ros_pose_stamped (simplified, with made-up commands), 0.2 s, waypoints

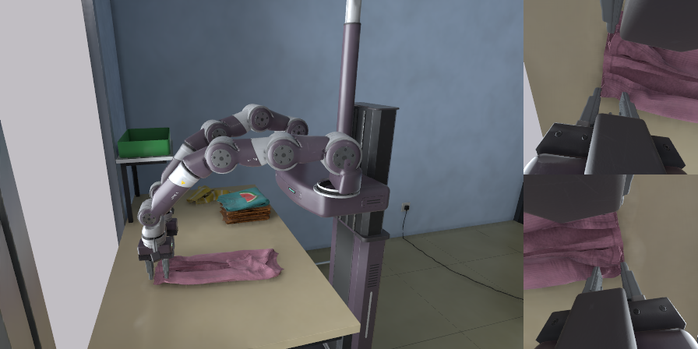R 564 -74 38, 1 12 -99, 99 -11 0, 36. L 581 38 37, 0 -12 -99, -99 10 -1, 36. Base. Camera 498 962 639, -25 -92 -30, -96 26 0
right_pose: {position: {x: 0.5640, y: -0.0743, z: 0.0379}, orientation: {x: -0.742, y: -0.667, z: -0.044, w: 0.042}}
right_gripper: {position: 0.0358}
left_pose: {position: {x: 0.5813, y: 0.0378, z: 0.0367}, orientation: {x: 0.668, y: -0.742, z: 0.043, w: 0.041}}
left_gripper: {position: 0.0359}
base: {forward: 0.0000, left: 0.0000, turn_left: 0.000}

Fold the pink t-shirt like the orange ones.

right_pose: {position: {x: 0.5639, y: -0.0750, z: 0.0328}, orientation: {x: -0.742, y: -0.667, z: -0.043, w: 0.042}}
left_pose: {position: {x: 0.5813, y: 0.0369, z: 0.0326}, orientation: {x: 0.668, y: -0.742, z: 0.043, w: 0.042}}
base: {forward: 0.0002, left: 0.0000, turn_left: 0.000}
